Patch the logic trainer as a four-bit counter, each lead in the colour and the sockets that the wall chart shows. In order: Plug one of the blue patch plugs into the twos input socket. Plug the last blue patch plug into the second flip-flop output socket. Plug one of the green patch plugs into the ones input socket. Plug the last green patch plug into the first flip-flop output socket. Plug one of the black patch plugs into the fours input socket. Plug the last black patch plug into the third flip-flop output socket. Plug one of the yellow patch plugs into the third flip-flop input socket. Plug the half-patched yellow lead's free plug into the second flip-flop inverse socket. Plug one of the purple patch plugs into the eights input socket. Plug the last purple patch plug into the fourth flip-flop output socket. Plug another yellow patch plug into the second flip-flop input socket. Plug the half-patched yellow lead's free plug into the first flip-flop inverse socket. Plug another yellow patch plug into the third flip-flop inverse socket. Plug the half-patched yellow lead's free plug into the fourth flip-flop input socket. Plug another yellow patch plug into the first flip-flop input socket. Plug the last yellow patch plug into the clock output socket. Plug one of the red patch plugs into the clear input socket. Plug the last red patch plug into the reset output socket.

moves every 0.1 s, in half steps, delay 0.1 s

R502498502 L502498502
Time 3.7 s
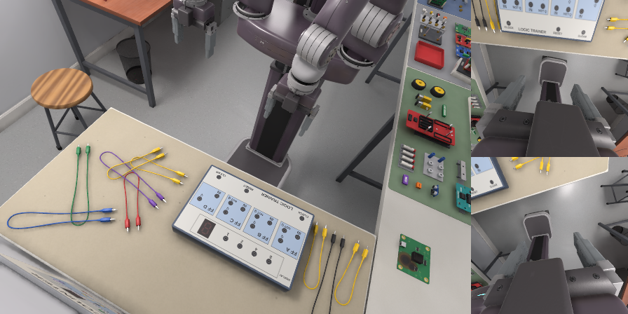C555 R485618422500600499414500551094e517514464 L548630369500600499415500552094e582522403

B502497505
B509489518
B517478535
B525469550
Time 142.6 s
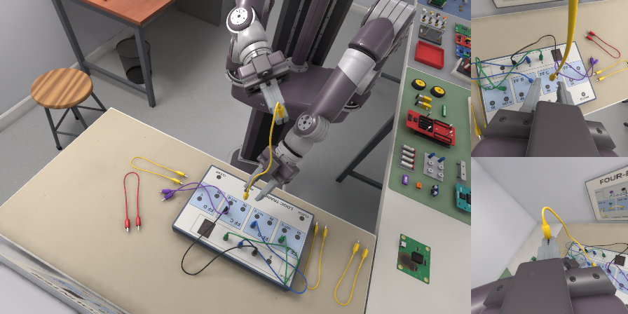C555 R536593339535525410412541477002e528551453 L529658330450578462439500579035e592569394

L488496490
hold
hold
hold
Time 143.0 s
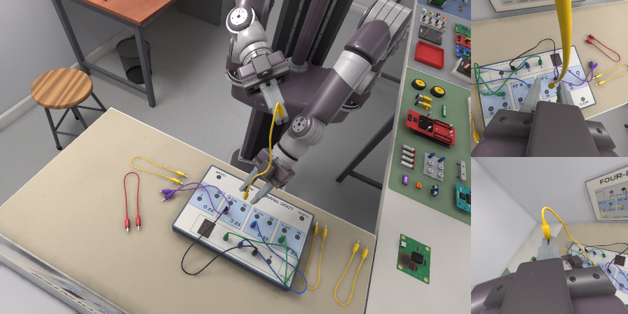C555 R536593339535525410412541477002e528551453 L526658328450577461439500579035e590570392

hold
L500498502
hold
L494502502
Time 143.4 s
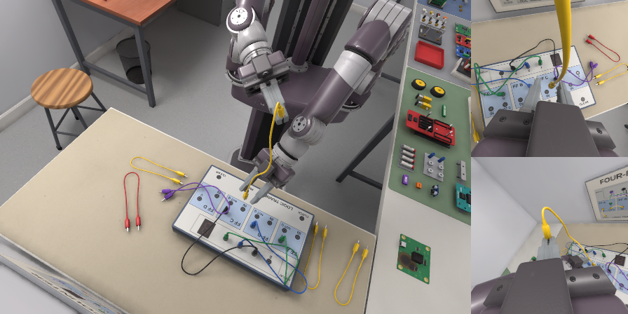C555 R536593339535525410412541477002e528551453 L526657328450577461439500579035e590570392

L488504502
L490502502
hold
hold
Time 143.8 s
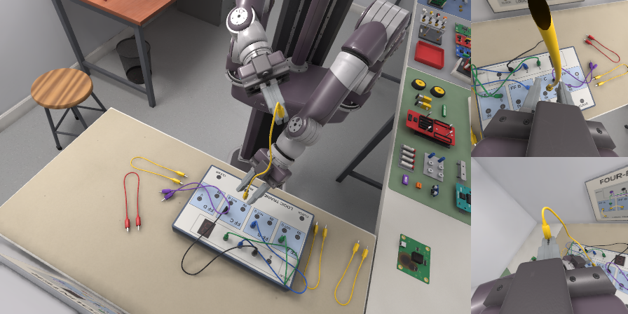C555 R536593339535525410412541477002e528551453 L524658328450577461439500579035e589570391

hold
hold
L502498502500500500466
hold
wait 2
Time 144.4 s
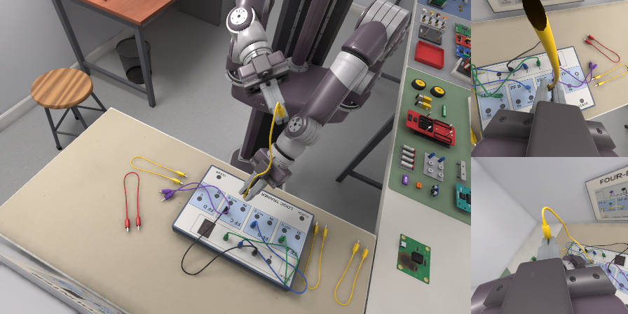C555 R536593339535525410412541477002e528551453 L524658328450577461439500579011e589570391

R502502502 L502500502
R500512500 L506514504498500502500
R500526496e494496478 L510528508498502502500
R498546492e492494462 L512540510498502502500
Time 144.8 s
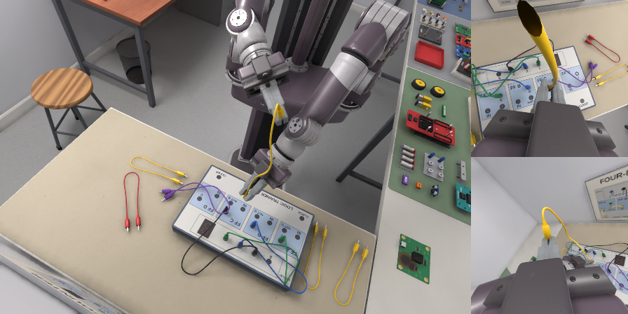C555 R536594339535525410412541477002e528551452 L524659328450577461439500579011e589572391

R496564488e488496444 L514550510498502502500
R492580486e484506430 L512550508
R492586484 L508542506500502502500
R492580486 L504536504
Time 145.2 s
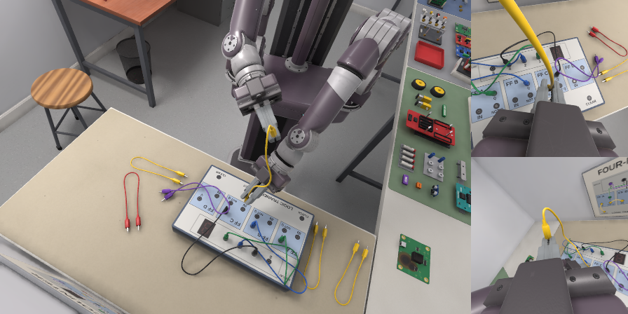C555 R535608336536525410412541477002e525551441 L527669330448576461440500580011e591581393

R494568490 L502530502500500500500
R496550494 L502516504
R498532496 L502504504
R500516500
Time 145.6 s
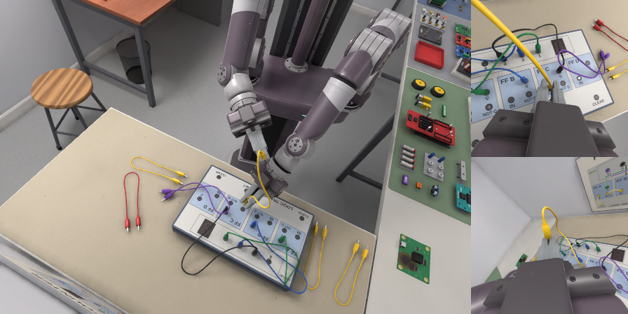C555 R533623333535524410412541477002e522555427 L527676330447576461441500580011e591587393

hold
hold
hold
L502506504
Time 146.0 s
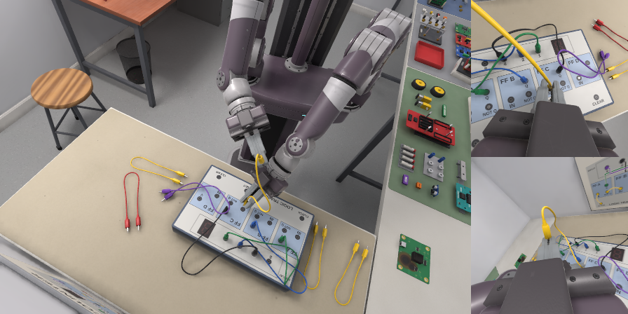C555 R533625332535525410412541477002e521556425 L527676330447576461441500580011e591587393

L502514504
L500512502
L496508498
L492506494
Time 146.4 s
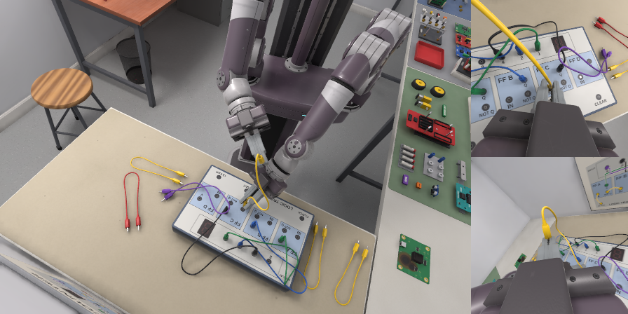C555 R533625332535525410412541477002e521556425 L527679330447576461441500580011e591590393

L494504494
L498510500
L502516502
L502514502
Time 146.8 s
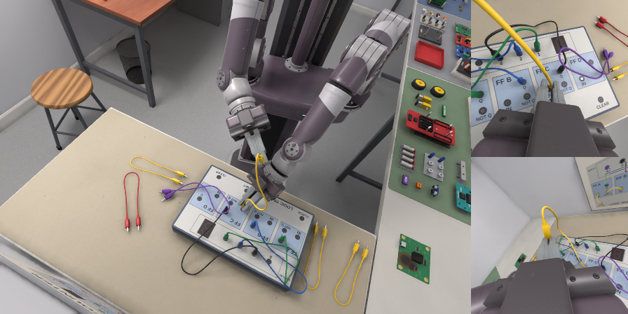C555 R533625332535525410412541477002e521556425 L526681329447576461441500580011e590591392

hold
hold
L504514504
L506518504
L506520506
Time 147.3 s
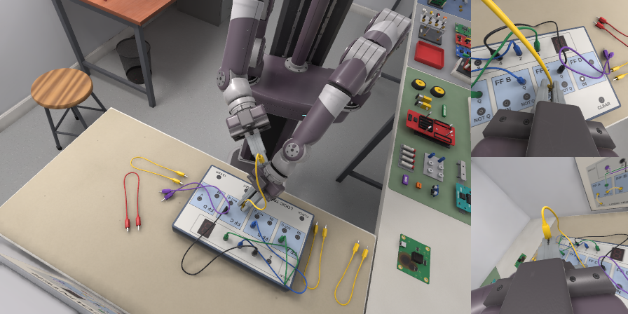C555 R533625332535524410412541477002e521556425 L526681329447575461441500580011e591593393

hold
hold
L504512504
hold
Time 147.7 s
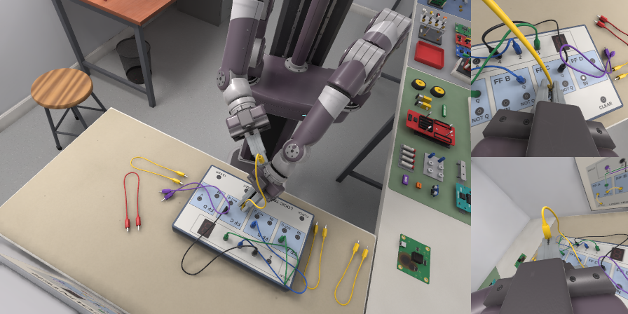C555 R533625332535525410412541477002e521556425 L526682329447575460440500580011e591594393

hold
hold
L500518502
L498526498
L496528498
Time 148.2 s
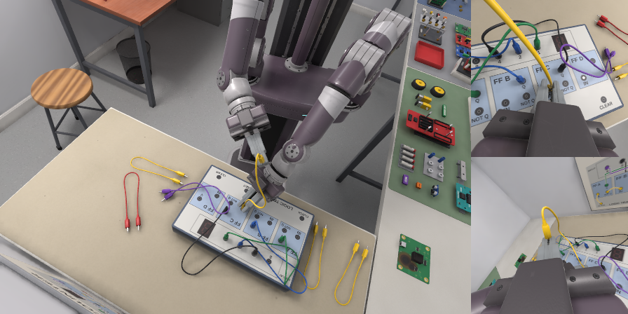C555 R533625332535524410412541477002e521556425 L526682329447575460440500580011e591595393

L496526496
hold
hold
hold
L498514500
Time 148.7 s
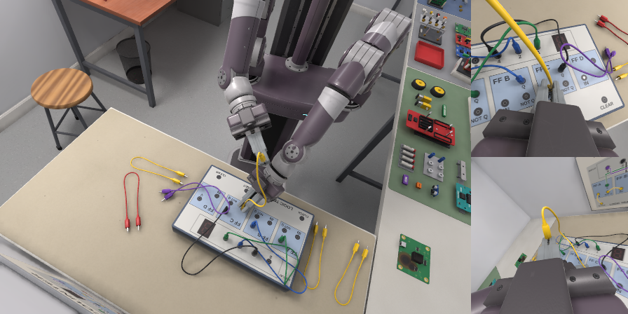C555 R533625333535524410412541477002e521556425 L526683329446574460441500580011e591596392

L502502502
L502498502
hold
hold
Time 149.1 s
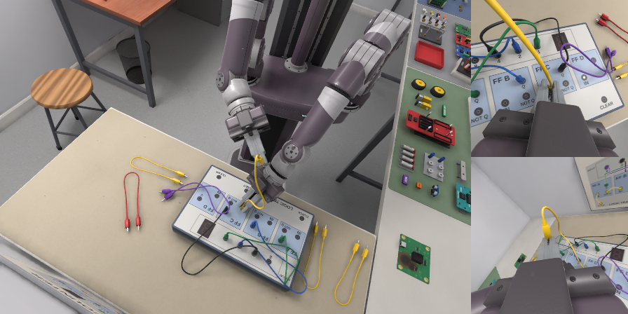C555 R532625332535525410412541477002e521556425 L526683329447576461441500580011e591594393

hold
hold
L502498502500500500515
hold
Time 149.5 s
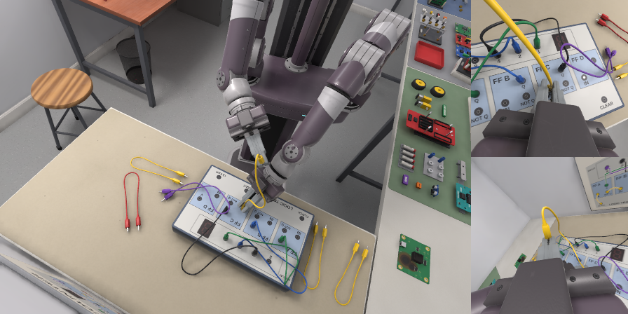C555 R533625332535525410412541477002e521556425 L526683329447575461441500580011e591594392

hold
hold
L504498504
L512484510
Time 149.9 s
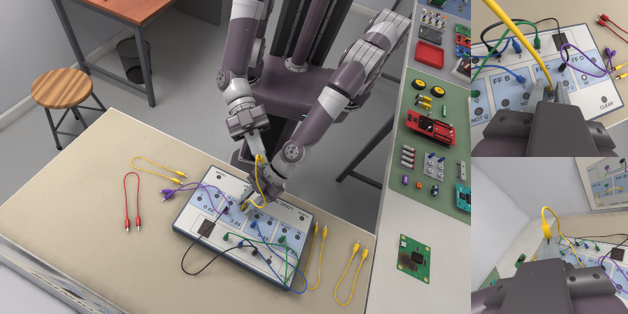C555 R533625332535525410412541477002e521556425 L526683329447576461441500580026e591594392

L522470516
L530458520
L534454522502498498500
L540444514504494496500
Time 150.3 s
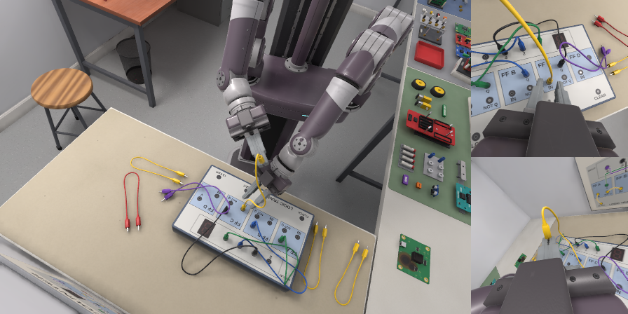C555 R533625332535524410412541477002e521556425 L531676333447576461440500580026e594589396

L546436504508492494500
L558420494512486492500
Re500500502 L566410488516482492500e518396498
L570404486516480490500
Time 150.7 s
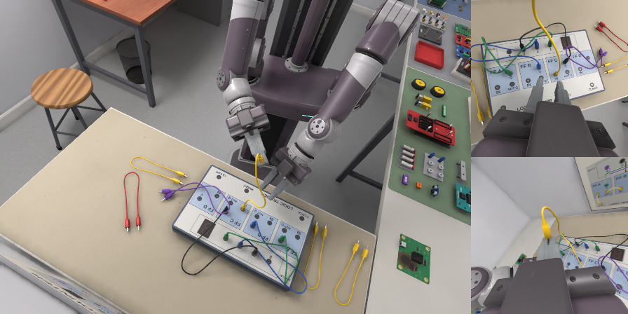C555 R533625332535525410412541477002e521556425 L542661333454580462434497575026e598572397

R504500502500498502500 L574404486516478488500
R510510496500496506500 L572412486514478488500
R520520488498492508500 L562422486512480488500
R534536480496486514500 L548440490508484490500
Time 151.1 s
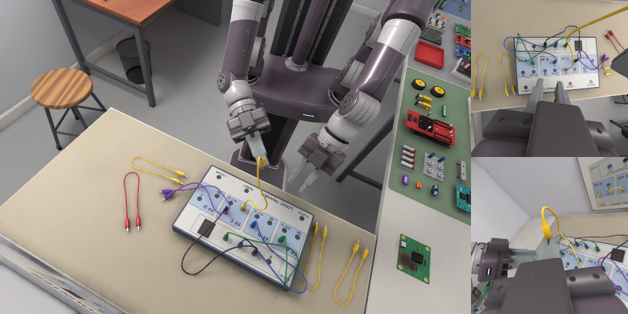C555 R534627331537525410411539475002e521557424 L557641329465587465423495564026e605556401

R546548472494482518500e504538452 L532460494506490494500e508494510
R558558464492478522500e508552448 L516478496504494496500e506500504
R566560458492476522500e514558448 Le502502500
R562548460492480518500e516554458 Le498498498
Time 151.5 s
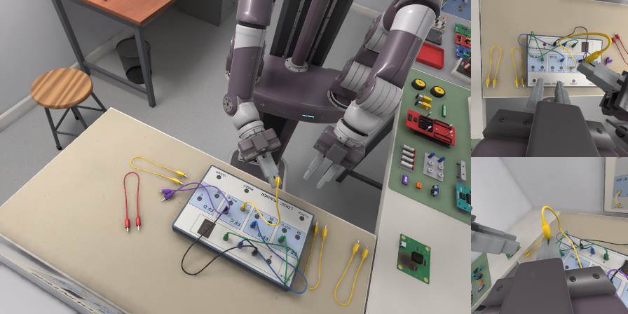C555 R545638324545527415411524460002e522564413 L563634328471590466419496558026e608554404

R556536466494484514500e518546468 Le498494498
R544522476494490510500e516534480 Le502502504
R530514484496494506500e512524488
R514506492498496504500e506514496 Le500504500
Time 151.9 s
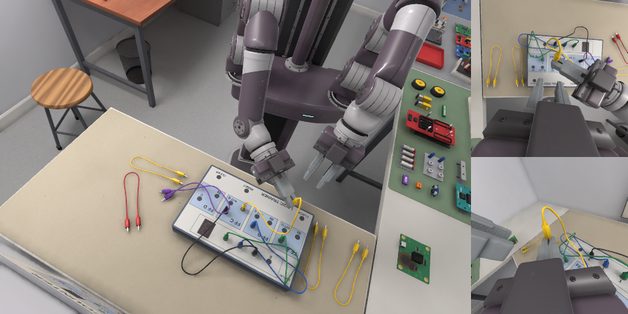C555 R555645317551528419414515451002e526574406 L563634328472590466419496558026e608554404

R504500498
hold
hold
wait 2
L492504490
